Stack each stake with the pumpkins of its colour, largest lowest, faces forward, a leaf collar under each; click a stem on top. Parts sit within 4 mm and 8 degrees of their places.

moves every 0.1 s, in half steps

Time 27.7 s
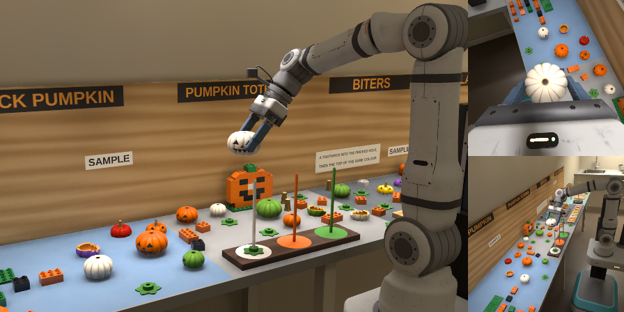C512 R511557548444581480465499594082e596491484

R523502493501436498500
R522512495498436499500
R521524496498438499500
R518542497500444500500
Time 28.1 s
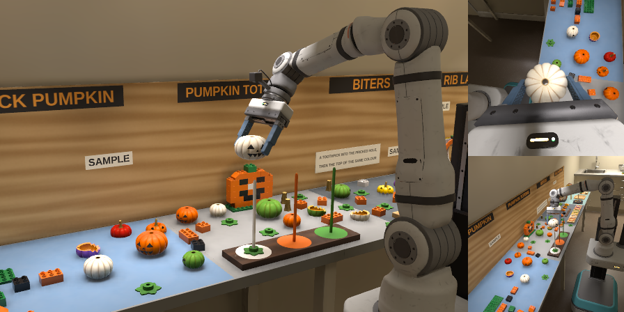C512 R515561547460581458428500569082e590492495

R515552494502454501500
R511548496500470500500
R504534498500484500500
R501516498
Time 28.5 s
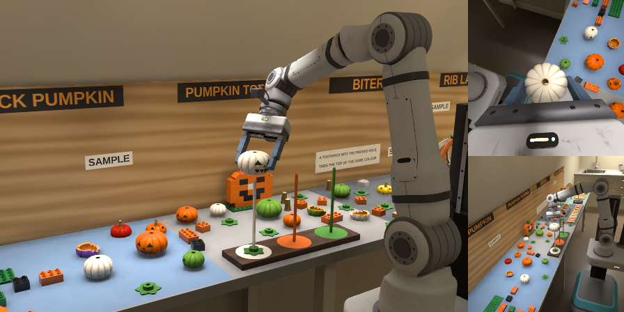C512 R517570546468581450415500553082e585494501

hold
hold
R502500501
hold
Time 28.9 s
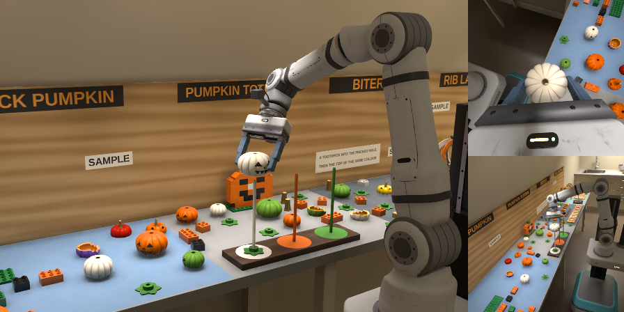C512 R517570546468581451416500553082e585494501

R500510500
R498520499
R498524499
R501522498
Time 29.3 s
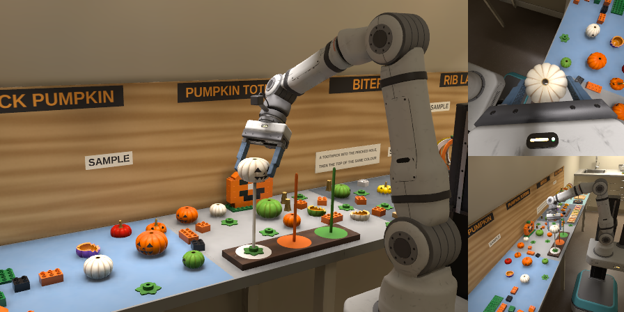C512 R517574546468581451416500554082e584494502

R502530501
R500546500
R500566500
R500582500
